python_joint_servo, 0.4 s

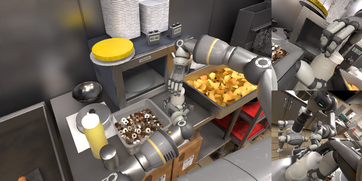R joints 129 36 -119 57 147 -102 -109, 633 -244 215, -1 -1 -100, -62 78 0, 49, tips 12 9 105, 18 70 105, 4 70 105, -10 64 102, -24 65 92. L joints 78 2 -80 96 -8 -67 152, 629 -237 149, 43 -86 -29, -89 -45 0, 59, tips 12 -7 104, 18 -79 107, 4 -79 105, -11 -76 102, -23 -77 91. Torso joints 212. Camera 179 210 741, 69 -35 -64, -50 -86 -7
right.servo_j([2.245, 0.628, -2.074, 0.998, 2.574, -1.774, -1.908])
right.gripper.move(0.049)
right.move_thumb(0.012, 0.009, 0.105)
right.move_index(0.018, 0.070, 0.105)
right.move_middle(0.004, 0.070, 0.105)
right.move_ring(-0.010, 0.064, 0.102)
right.move_little(-0.024, 0.065, 0.092)
left.servo_j([1.370, 0.037, -1.396, 1.669, -0.132, -1.173, 2.656])
left.gripper.move(0.059)
left.move_thumb(0.012, -0.007, 0.104)
left.move_index(0.018, -0.079, 0.107)
left.move_middle(0.004, -0.079, 0.105)
left.move_ring(-0.011, -0.076, 0.102)
left.move_little(-0.023, -0.077, 0.091)
torso.move(0.212)

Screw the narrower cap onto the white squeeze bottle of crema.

right.servo_j([2.314, 0.913, -2.000, 1.409, 2.400, -1.227, -1.079])
right.gripper.move(0.034)
right.move_thumb(0.014, 0.045, 0.095)
right.move_index(0.018, 0.047, 0.101)
right.move_middle(0.004, 0.057, 0.102)
right.move_ring(-0.010, 0.060, 0.102)
right.move_little(-0.023, 0.064, 0.092)
left.servo_j([1.362, -0.037, -1.412, 1.633, -0.199, -1.351, 2.713])
left.gripper.move(0.044)
left.move_thumb(0.014, -0.043, 0.095)
left.move_index(0.017, -0.064, 0.108)
left.move_middle(0.005, -0.062, 0.104)
left.move_ring(-0.011, -0.068, 0.102)
